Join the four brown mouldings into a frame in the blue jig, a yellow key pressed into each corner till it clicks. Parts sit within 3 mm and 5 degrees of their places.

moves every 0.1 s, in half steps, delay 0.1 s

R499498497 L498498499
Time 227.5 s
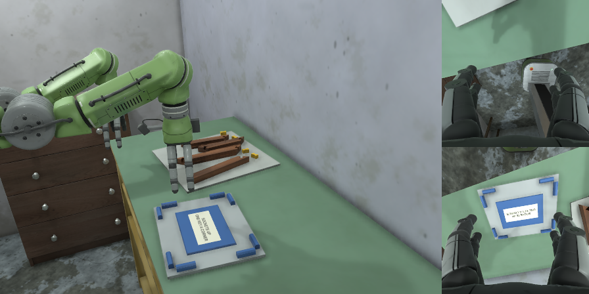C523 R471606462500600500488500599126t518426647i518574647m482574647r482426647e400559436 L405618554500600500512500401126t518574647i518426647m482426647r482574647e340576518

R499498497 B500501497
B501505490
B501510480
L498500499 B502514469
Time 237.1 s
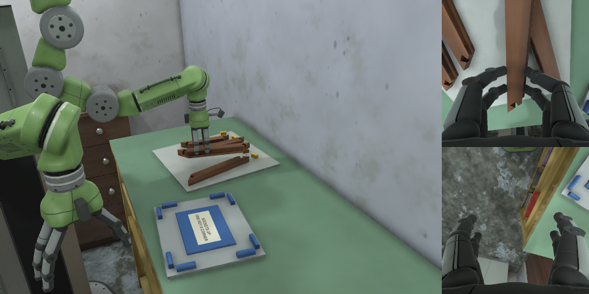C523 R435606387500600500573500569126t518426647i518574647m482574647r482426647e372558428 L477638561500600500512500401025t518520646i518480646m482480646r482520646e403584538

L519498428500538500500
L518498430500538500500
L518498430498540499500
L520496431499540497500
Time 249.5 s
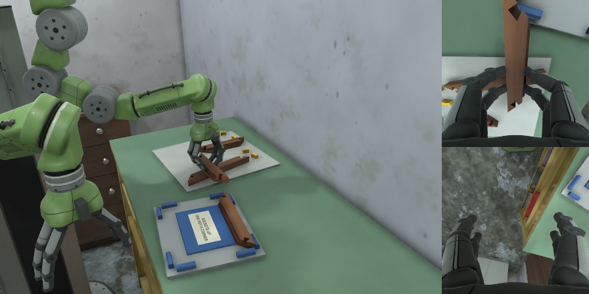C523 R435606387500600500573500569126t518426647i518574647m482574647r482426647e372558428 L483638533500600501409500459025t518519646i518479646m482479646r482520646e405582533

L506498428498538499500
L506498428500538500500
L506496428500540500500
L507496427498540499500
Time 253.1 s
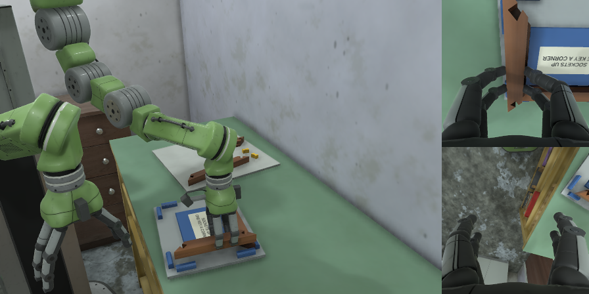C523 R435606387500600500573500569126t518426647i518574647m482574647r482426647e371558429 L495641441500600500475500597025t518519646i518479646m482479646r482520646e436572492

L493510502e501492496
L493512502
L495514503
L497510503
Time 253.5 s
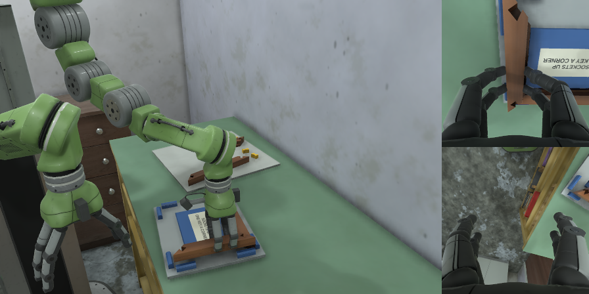C523 R435606387500600500573500569126t518426647i518574647m482574647r482426647e371558429 L494644441500600500475500597025t518519646i518479646m482479646r482520646e435571492

L496508505
L496508505
L497510503
L497512503
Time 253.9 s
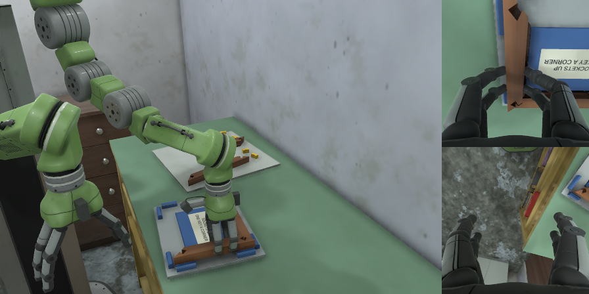C523 R435606387500600500573500569126t518426647i518574647m482574647r482426647e371558429 L494646442500600500475500597025t518520646i518479646m482479646r482520646e435572492

L496512501
L497506501
L497504501t500487495i500520492m500519493r500483494
Lt500495498i500507498m500507498r500494498
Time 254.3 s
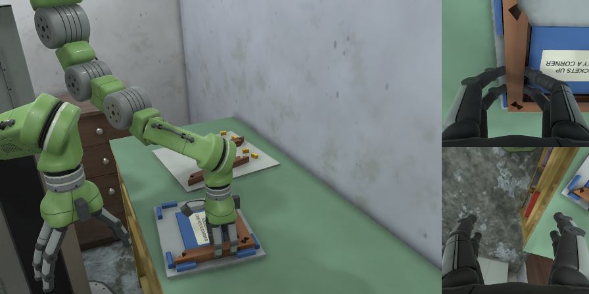C523 R435606387500600500573500569126t518426647i518574647m482574647r482426647e371558429 L494649442500600500475500597025t518520646i518479646m482479646r482520646e436573492

Lt500501500i500499500m500499500r500501500
Lt500501500r500501500
Lt500501500i500498500m500498500r500501500
Lt500502500i500498500m500498500r500502500
Lt500506500i500495500m500495500r500505500
Lm500495500r500505500
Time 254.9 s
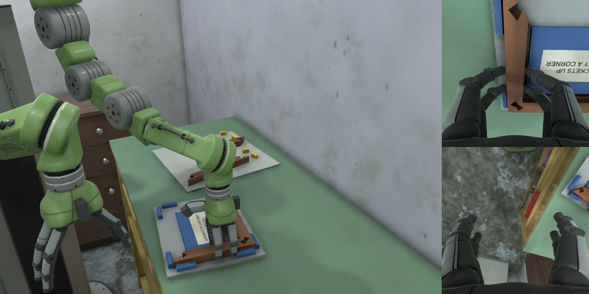C523 R435606387500600500573500569126t518426647i518574647m482574647r482426647e371558429 L494649442500600500475500597032t518523647i518476646m482476646r482523646e436573492

hold
hold
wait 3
L497492501
L497484501
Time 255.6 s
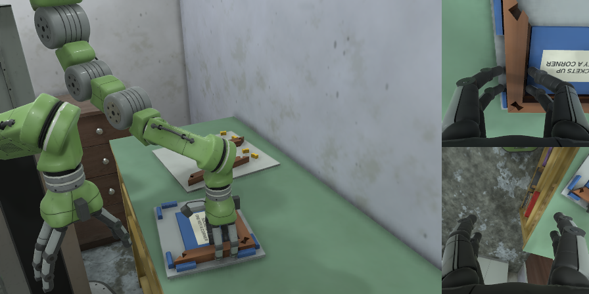C523 R435606387500600500573500569126t518426647i518574647m482574647r482426647e371558429 L494649442500600500475500597040t518528647i518472646m482472646r482528646e436573492

L497476501
L496470505t500501500i500499500r500501500
L496464520
L496462539500498500500
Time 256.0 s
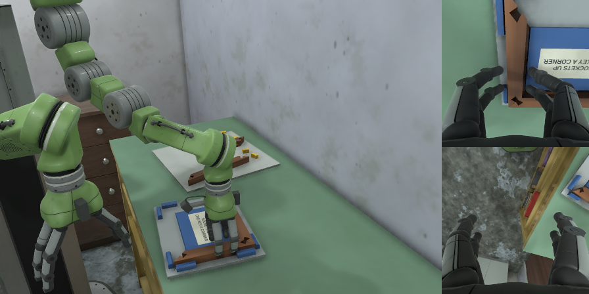C523 R435606387500600500573500569126t518426647i518574647m482574647r482426647e371558429 L494644442500600500475500597041t518528647i518471646m482472646r482528646e434572493

L499466563
L499474582500498500500
L498486596500496500500
L500494605
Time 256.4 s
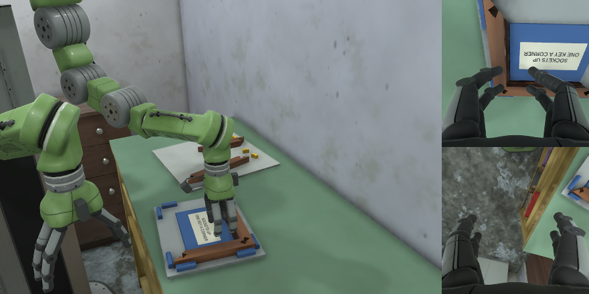C523 R435606387500600500573500569126t518426647i518574647m482574647r482426647e371558429 L494638454500600499474501597042t518529647i518471646m482472646r482529646e431575501

L500500609501496503500
L500500609
L498500609502496501500
L498500609
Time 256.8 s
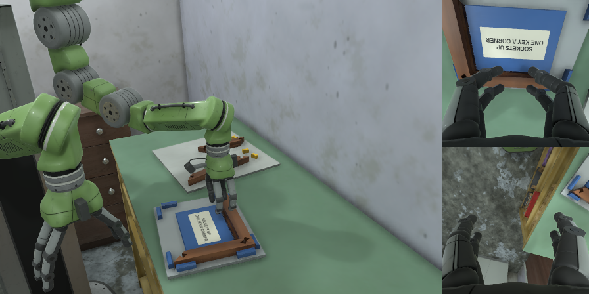C523 R435606387500600500573500569126t518426647i518574647m482574647r482426647e371558428 L494638479500600499471501596042t518529647i518471646m482472646r482529646e424580516

L498498609502496501500
L498498609
L498498609502496501500
L498500609
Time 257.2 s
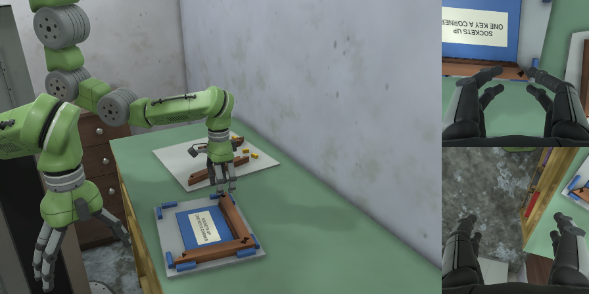C523 R435606387500600500573500569126t518426647i518574647m482574647r482426647e371558428 L494638503500600499469501595042t518529647i518471646m482472646r482529646e420582525

L498498609503496499500
L498500609
L498498609500496500500
L498498609500496500500
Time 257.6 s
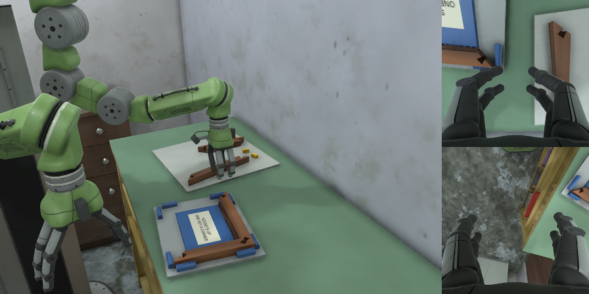C523 R435606387500600500573500569126t518426647i518574647m482574647r482426647e371558428 L494638523500600500467500594042t518529647i518471646m482472646r482529646e418583530

L499498607
L499498607503496499500
L498498609
L500496609502496501500
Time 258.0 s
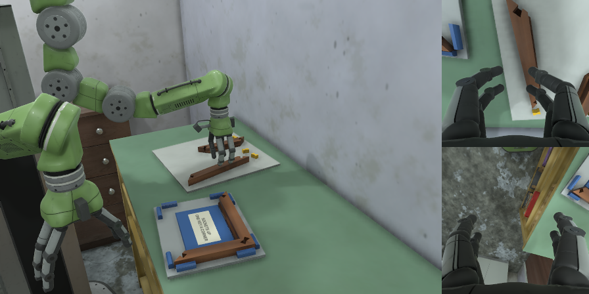C523 R435606387500600500573500569126t518426647i518574647m482574647r482426647e371558428 L495638546500600499464501593042t518529647i518471646m482472646r482529646e418584536

L498498609502496501500
L498498609
L498498609503498499500
L499498607503496499500
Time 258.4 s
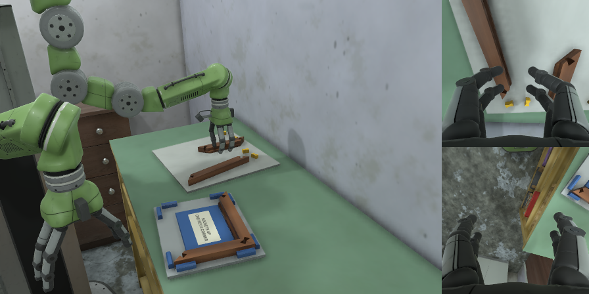C523 R435606387500600500573500569126t518426647i518574647m482574647r482426647e371558428 L495638569500600499462501593042t518529647i518471646m482472646r482529646e422583544

L499498601
L498502590500496500500
L497510573
L499516556503498499500
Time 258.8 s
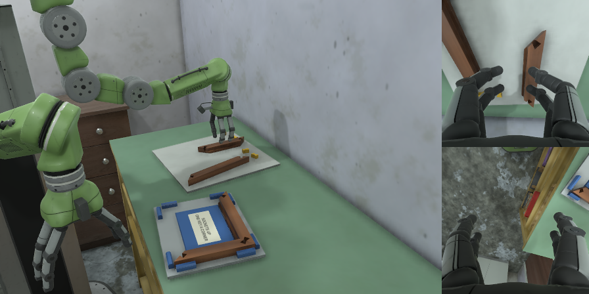C523 R435606387500600500573500569126t518426647i518574647m482574647r482426647e371558428 L495638591499600499460501592042t518529647i518471646m482472646r482529646e428580554

L498516537
L498512520
hold
L497500501
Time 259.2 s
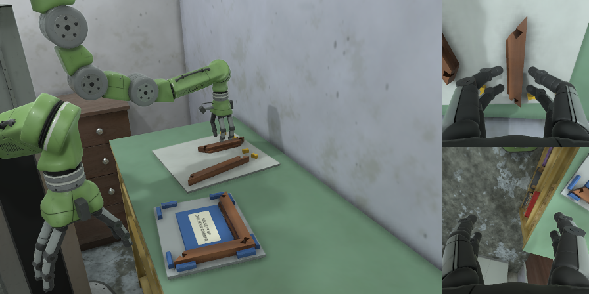C523 R435606387500600500573500569126t518426647i518574647m482574647r482426647e371558428 L495642600500600500459500591042t518529647i518471646m482472646r482529646e430580559

hold
hold
hold
L498512499
L498524499
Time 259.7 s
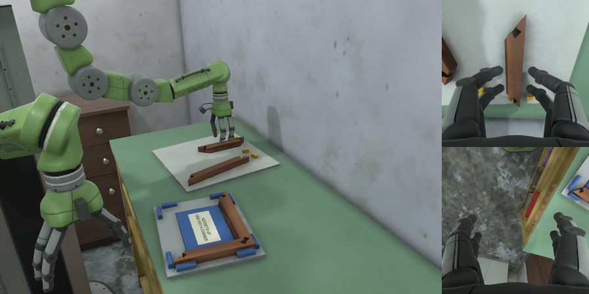C523 R435606387500600500573500569126t518426647i518574647m482574647r482426647e371558428 L495642600500600500459500591042t518529647i518471646m482472646r482529646e430580559

L496528499
L496522499t500497500i500502500m500502500r500498500
L498516499t500492500i500508500m500508500r500492500
L497510501t500495500i500510500m500506500r500491500
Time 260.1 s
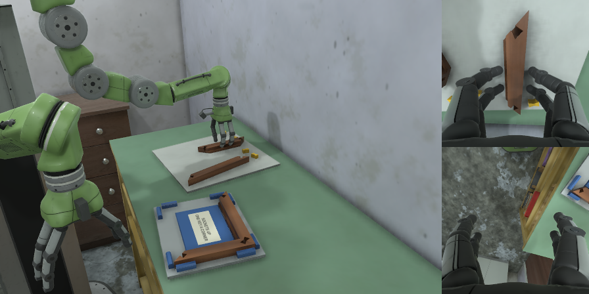C523 R435606387500600500573500569126t518426647i518574647m482574647r482426647e371558428 L495648600500600500459500591041t518528647i518471646m482472646r482528646e430582559

Lt500495500i500505500r500496500
Lt500496500i500504500m500504500r500496500
Lt500489496i500516494m500516495r500485495
Lt500478490i500531485m500531486r500469486
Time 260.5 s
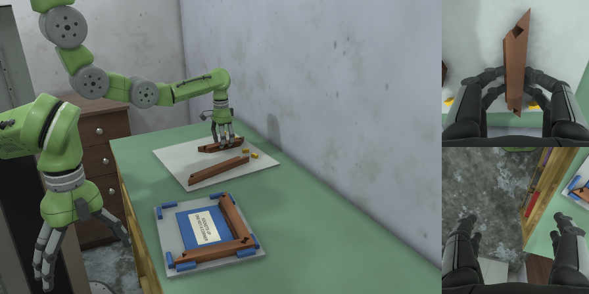C523 R435606387500600500573500569126t518426647i518574647m482574647r482426647e371558428 L495649600500600500459500591028t518522647i518478647m482478646r482522646e430582559

L498498499t500474487i500538479m500537480r500463480
Lt500476489i500534483m500533483r500466483
Lt500478490i500533484m500532484r500468484
Li500532485m500532485r500469485
Lt500479491m500531485
hold
L498492499
L498484499i500531485m500530486r500470486
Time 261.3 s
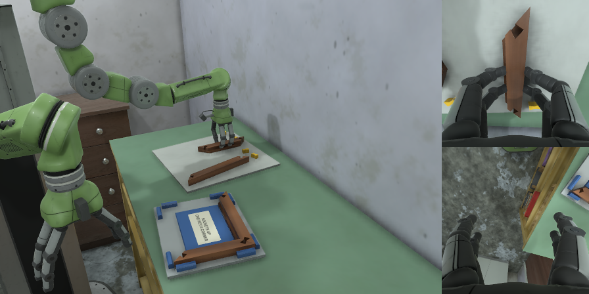C523 R435606387500600500573500569126t518426647i518574647m482574647r482426647e371558428 L495649600500600500459500591024t518520646i518480646m482480646r482520646e430582559

L498472499
L496460499t500480491
L495454490
L490456474
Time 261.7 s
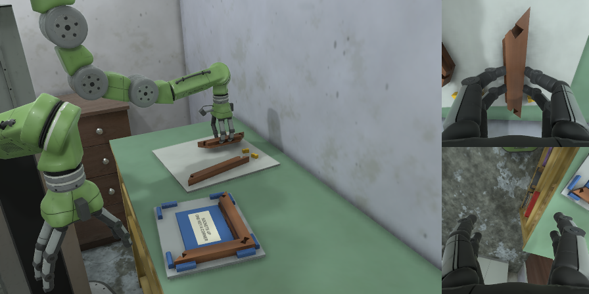C523 R435606387500600500573500569126t518426647i518574647m482574647r482426647e371558428 L495643599500600500459500591024t518520646i518480646m482480646r482520646e429581558

L486466451500502500500
L481482429500504500500
L479494409497504501500
L474498397497504501500
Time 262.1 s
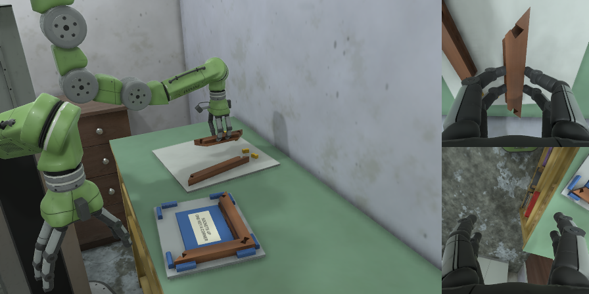C523 R435606387500600500573500569126t518426647i518574647m482574647r482426647e371558428 L493638587500600501461500592024t518520646i518480646m482480646r482520646e425581553

L474498391500506500500
L473500388500506500500
L473500388497504501500
L472500390497504501500
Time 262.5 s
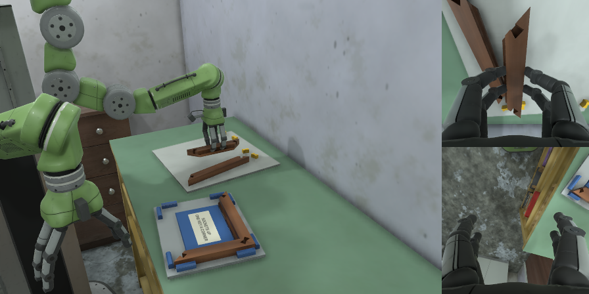C523 R435606387500600500573500569126t518426647i518574647m482574647r482426647e371558428 L488638564500600501464499593024t518520646i518480646m482480646r482520646e415584542

L473500388497506501500
L473500388498506499500
L473500388498504499500
L473500388497504501500
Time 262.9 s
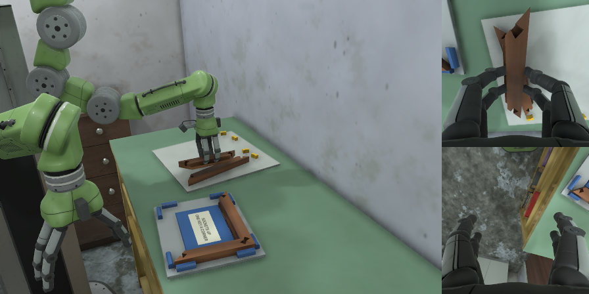C523 R435606387500600500573500569126t518426647i518574647m482574647r482426647e371558428 L482638538501600501468500595024t518520646i518480646m482480646r482520646e405584533

L473498388497506501500
L473500388
L474500391498504499500
L476500400498506499500
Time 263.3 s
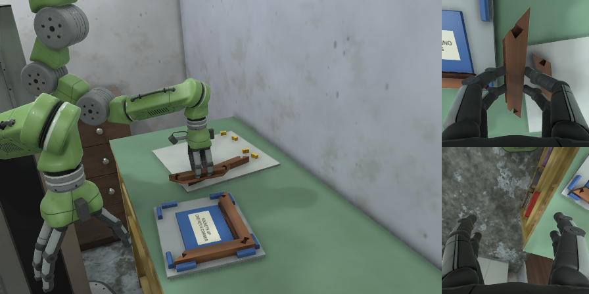C523 R435606387500600500573500569126t518426647i518574647m482574647r482426647e371558428 L477638518500600500470500595024t518520646i518480646m482480646r482520646e402583531

L478504413
L482510431497502501500
L488512452497502501500
L491514470
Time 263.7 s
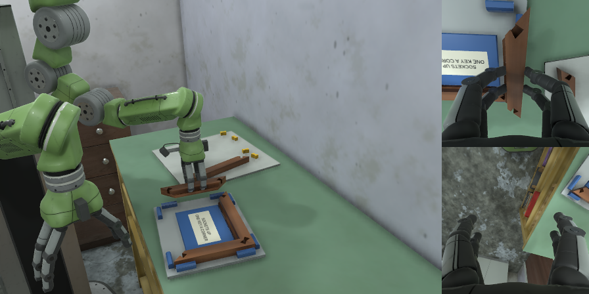C523 R435606387500600500573500569126t518426647i518574647m482574647r482426647e371558428 L474640500500600500473500596024t518520646i518480646m482480646r482520646e401583527

L494510486
hold
L498498499
hold
hold
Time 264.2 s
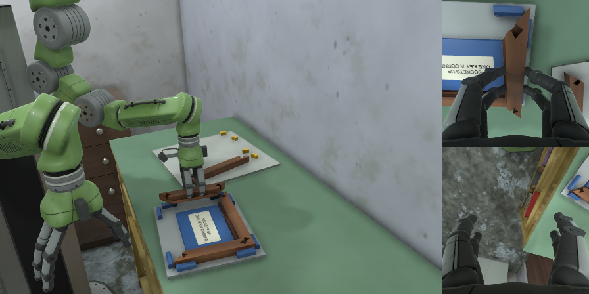C523 R435606387500600500573500569126t518426647i518574647m482574647r482426647e371558428 L473641498500600499473500596024t518520646i518480646m482480646r482520646e401583527

hold
L497506501
L497512501
L497514501
L497514501
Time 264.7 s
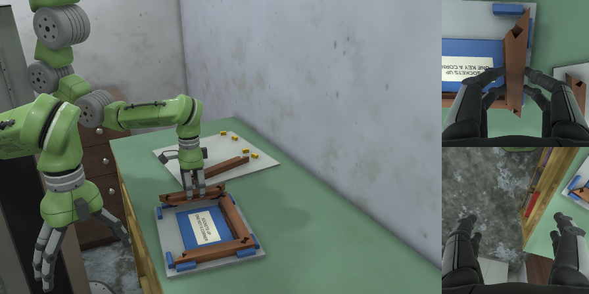C523 R435606387500600500573500569126t518426647i518574647m482574647r482426647e371558428 L473643498500600500474500596024t518520646i518480646m482480646r482520646e401584527

L498512499
L499510496
L499510496
L498510499
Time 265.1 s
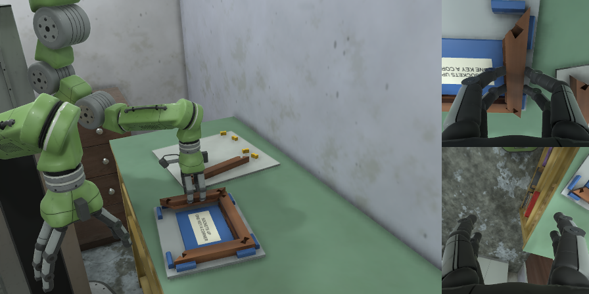C523 R435606387500600500573500569126t518426647i518574647m482574647r482426647e371558428 L473646497500600500473500596024t518520646i518480646m482480646r482520646e402585527

L497510501
L497510501
L496508499
L498506499t500485494i500524490m500524490r500477490
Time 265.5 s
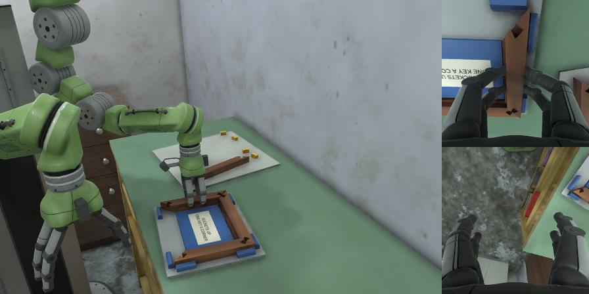C523 R435606387500600500573500569126t518426647i518574647m482574647r482426647e371558428 L473649497500600499473500596024t518520646i518480646m482480646r482520646e402586527

L497502501t500495499i500508498m500508498r500492498
Lt500501500i500499500m500499500r500501500
Lt500501500i500499500m500499500r500501500
Lt500501500i500499500m500499500r500501500
Lt500502500i500499500m500499500r500502500
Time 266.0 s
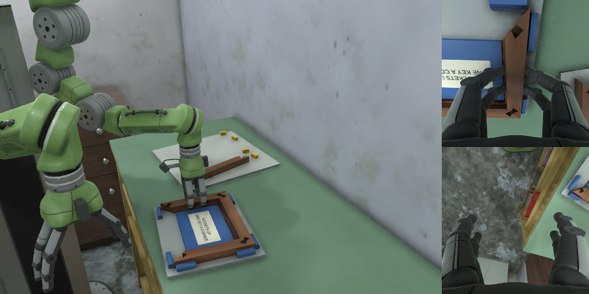C523 R435606387500600500573500569126t518426647i518574647m482574647r482426647e371558428 L473649497500600499473500596029t518522646i518477646m482477646r482522646e402586527

Lt500505500i500496500m500496500r500505500
Lt500505500i500494500m500494500r500506500
Lt500504500i500496500m500496500
hold
hold
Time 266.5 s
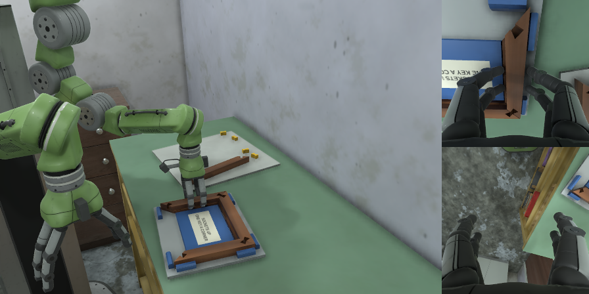C523 R435606387500600500573500569126t518426647i518574647m482574647r482426647e371558428 L473649497500600500473500596039t518527646i518472646m482472646r482527646e402586527

hold
L498492499
L498484499
L497476501
L499470504t500501500i500499500m500499500
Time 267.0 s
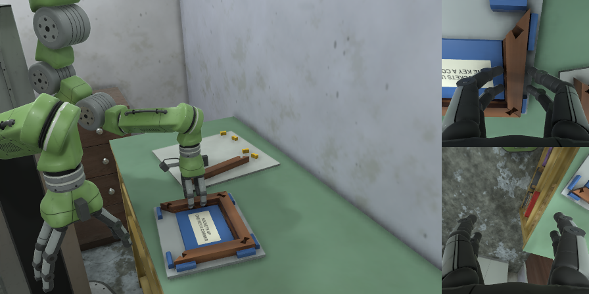C523 R435606387500600500573500569126t518426647i518574647m482574647r482426647e371558428 L473648497500600499473500596040t518528646i518472646m482472646r482528646e402585527

L503464518500496500500
L509462537502492501500
L516468560502488501500
L523476579500484500500
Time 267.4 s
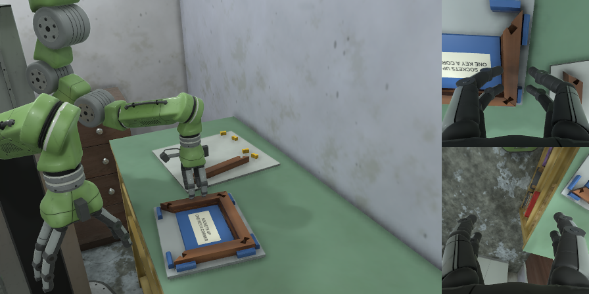C523 R435606387500600500573500569126t518426647i518574647m482574647r482426647e371558428 L475640502500600500470500595042t518529646i518471646m482471646r482528646e402582528

L528486595500482500500
L532494603500480500500
L533498605503478499500
L531500605503478499500
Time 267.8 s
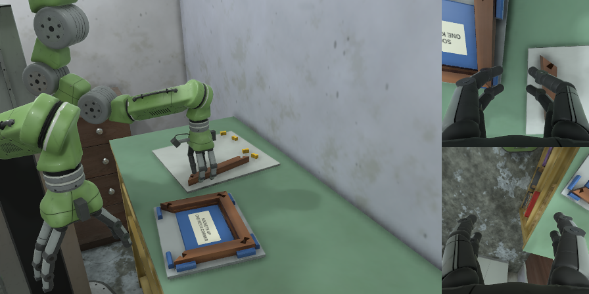C523 R435606387500600500573500569126t518426647i518574647m482574647r482426647e371558428 L480638520499600499459501591042t518529646i518471646m482471646r482528646e404582530

L529502600503480499500
L527502591503482499500
L522510574503484499500
L515516557500488500500
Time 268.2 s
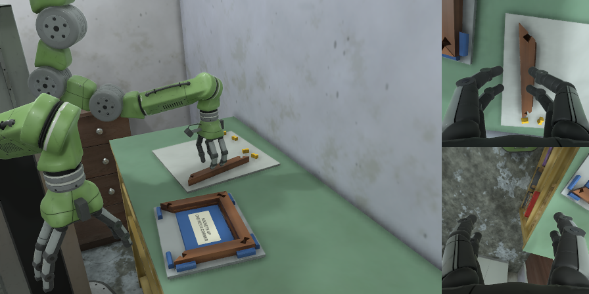C523 R435606387500600500573500569126t518426647i518574647m482574647r482426647e371558428 L487638541500600500446500584042t518529646i518471646m482471646r482528646e410581534

L507518536500492500500
L504514520503496499500
hold
L497500501
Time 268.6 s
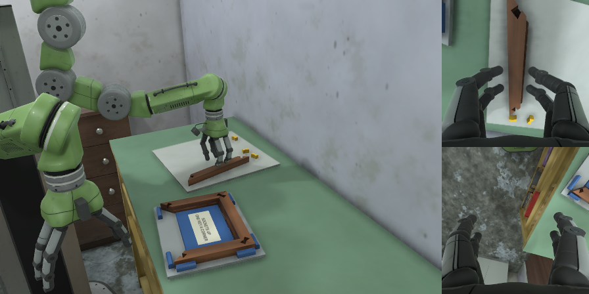C523 R435606387500600500573500569126t518426647i518574647m482574647r482426647e371558428 L490642550499600500440500580042t518529646i518471646m482471646r482528646e414582537

hold
hold
hold
L498512499
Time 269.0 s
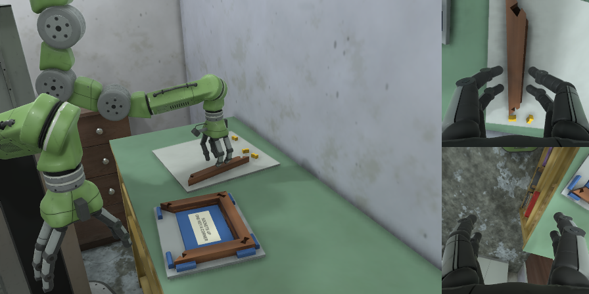C523 R435606387500600500573500569126t518426647i518574647m482574647r482426647e371558428 L490642550500600500440500580042t518529646i518471646m482471646r482528646e414582537

L500524500
L498526499
L498522499t500498500i500502500m500502500r500498500
L497516501t500492500i500508500m500508500r500492500
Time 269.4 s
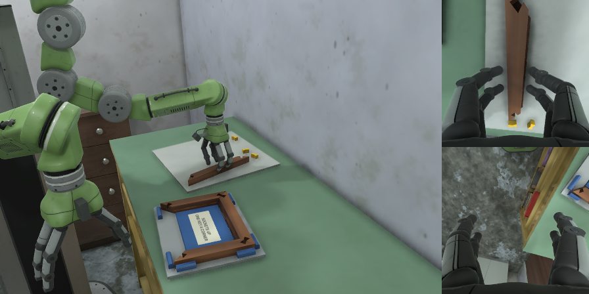C523 R435606387500600500573500569126t518426647i518574647m482574647r482426647e371558428 L490647550500600500440500580042t518529646i518471646m482471646r482528646e414584537

L496510501t500497499i500504499m500504499r500496499
L496504499t500488496i500519494m500519494r500482494
Lt500497500i500503500m500503500r500498500
Lt500502501i500498501m500498501r500502501
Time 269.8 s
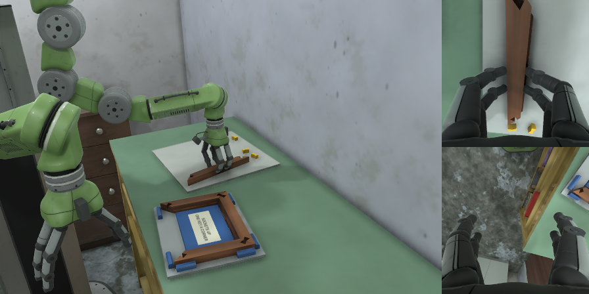C523 R435606387500600500573500569126t518426647i518574647m482574647r482426647e371558428 L490650550500600500440500580027t518522645i518479645m482479645r482521645e414585537

L497498501t500490497i500515495m500515495r500484495
Lt500478491i500532485m500532485r500467485
Lt500472486i500540477m500540477r500460477
Li500539478m500539478r500461478
hold
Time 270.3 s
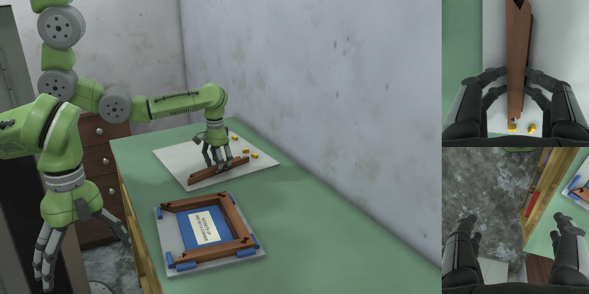C523 R435606387500600500573500569126t518426647i518574647m482574647r482426647e371558428 L490650550500600500440500580024t518520645i518480645m482480645r482520645e414585537

L498496499t500474487
L498488499
L498478499
L496466499498500499500
L496456499
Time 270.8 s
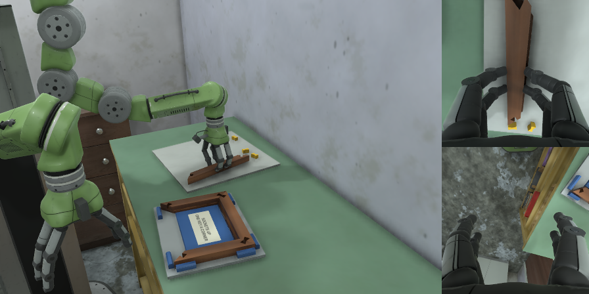C523 R435606387500600500573500569126t518426647i518574647m482574647r482426647e371558428 L490648550500600500440499580024t518520645i518480645m482480645r482520645e414584537

L494454492500506500500
L490460480500512500500
L486474466500522500500e490500491
L483488457500528500500e487506487
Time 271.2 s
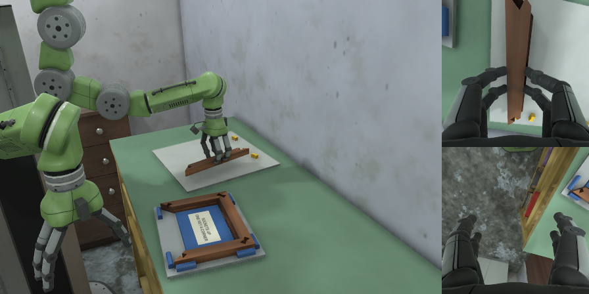C523 R435606387500600500573500569126t518426647i518574647m482574647r482426647e371558428 L489638547500600500445500584024t518520645i518480645m482480645r482520645e412582536

L479496447500534500500e483508486
L477498442500536500500
L475498441500538500500
L475498441500538500500
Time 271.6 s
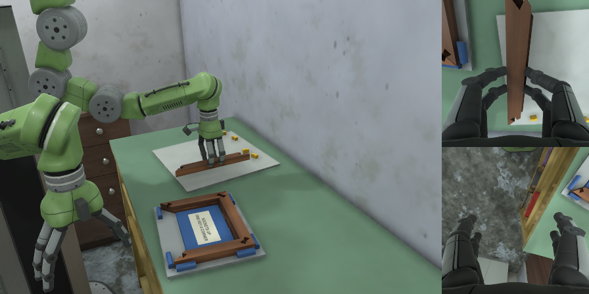C523 R435606387500600500573500569126t518426647i518574647m482574647r482426647e371558428 L486638537500600500465500594024t518520645i518480645m482480645r482520645e409583533

L477498442499538502500
L477498440497540501500
L477498440498540499500
L475498439500538500500
